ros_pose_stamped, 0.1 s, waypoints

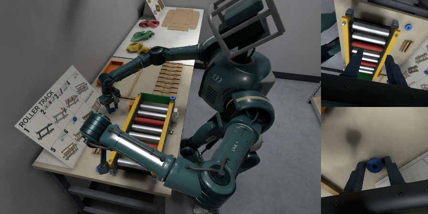R 609 -144 16, 0 -1 -100, 63 78 -1, 41. L 477 292 263, -8 -34 -94, 98 -22 0, 45. Base. Camera 338 681 843, 0 -71 -70, -100 0 0
right_pose: {position: {x: 0.6090, y: -0.1441, z: 0.0158}, orientation: {x: 0.335, y: 0.942, z: -0.006, w: 0.003}}
right_gripper: {position: 0.0407}
left_pose: {position: {x: 0.4771, y: 0.2920, z: 0.2625}, orientation: {x: 0.767, y: 0.616, z: -0.140, w: 0.109}}
left_gripper: {position: 0.0448}
base: {forward: 0.0000, left: 0.0000, turn_left: 0.000}

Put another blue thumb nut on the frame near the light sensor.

right_pose: {position: {x: 0.6089, y: -0.1440, z: 0.0164}, orientation: {x: 0.335, y: 0.942, z: -0.006, w: 0.003}}
right_gripper: {position: 0.0171}
left_pose: {position: {x: 0.4771, y: 0.2918, z: 0.2623}, orientation: {x: 0.769, y: 0.616, z: -0.137, w: 0.106}}
base: {forward: 0.0001, left: 0.0002, turn_left: 0.000}
